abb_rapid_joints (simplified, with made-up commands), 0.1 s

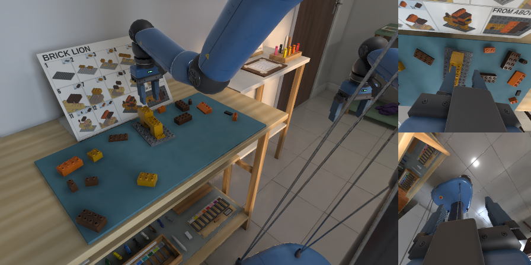R joints 12 -30 132 0 -102 0, 246 -251 92, 0 0 -100, -21 -98 0, 94. L joints 14 27 73 0 -100 -1, 584 340 112, 0 0 -100, 23 -97 0, 40. Torso joints 806. Camera -216 516 539, 74 -34 -58, -41 -91 2
T_ROB_R: MoveAbsJ [11.8,-29.9,131.6,-0.3,-101.7,0.0], v10, fine, tool0;
T_ROB_R: g_MoveTo 94.0;
T_ROB_L: MoveAbsJ [13.9,27.2,73.3,0.1,-100.3,-0.6], v10, fine, tool0;
T_ROB_L: g_MoveTo 40.4;
Set_torso [805.9];

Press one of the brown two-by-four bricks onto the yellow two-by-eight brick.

T_ROB_R: MoveAbsJ [11.9,-29.9,131.6,-0.2,-101.7,-0.1], v10, fine, tool0;
T_ROB_L: MoveAbsJ [10.0,23.7,78.4,0.1,-101.9,5.3], v300, fine, tool0;
T_ROB_L: g_MoveTo 77.4;
